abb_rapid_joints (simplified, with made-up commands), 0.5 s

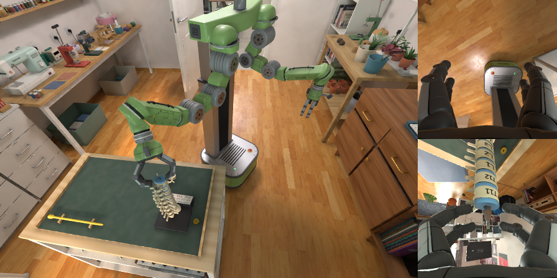R joints 87 39 42 50 82 -131 -82, 250 -808 321, 56 -31 -77, 50 87 2, 46, tips 18 -31 131, 18 31 131, -18 29 130, -18 -29 130. L joints 0 -28 94 44 54 -141 145, 469 195 94, 0 0 -100, 0 -100 0, 126, tips 18 74 147, 18 -74 147, -18 -74 147, -18 74 147. Torso joints 618. Base. Camera 612 -943 877, -46 51 -72, 78 63 -6
T_ROB_R: MoveAbsJ [87.1,39.0,42.4,49.5,82.3,-131.2,-82.1], v10, fine, tool0;
T_ROB_R: g_MoveTo 46.4;
T_ROB_R: Set_thumb [17.9,-31.0,131.4];
T_ROB_R: Set_index [18.4,31.4,131.3];
T_ROB_R: Set_middle [-18.4,29.0,130.2];
T_ROB_R: Set_ring [-18.4,-29.1,130.2];
T_ROB_L: MoveAbsJ [-0.2,-28.4,93.9,43.8,54.5,-140.7,144.6], v10, fine, tool0;
T_ROB_L: g_MoveTo 126.1;
T_ROB_L: Set_thumb [18.4,74.0,146.6];
T_ROB_L: Set_index [18.4,-74.1,146.5];
T_ROB_L: Set_middle [-18.4,-74.1,146.5];
T_ROB_L: Set_ring [-18.4,74.1,146.5];
Set_torso [617.5];
Set_base [0.0,0.0,0.0];

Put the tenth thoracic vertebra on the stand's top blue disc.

T_ROB_R: MoveAbsJ [91.9,31.2,51.0,51.6,90.0,-138.7,-77.8], v150, fine, tool0;
T_ROB_R: g_MoveTo 52.0;
T_ROB_R: Set_thumb [17.9,-33.5,132.6];
T_ROB_R: Set_index [18.4,34.4,134.3];
T_ROB_R: Set_middle [-18.4,34.0,134.2];
T_ROB_R: Set_ring [-18.4,-34.1,134.2];
Set_base [-0.1,-0.2,0.0];
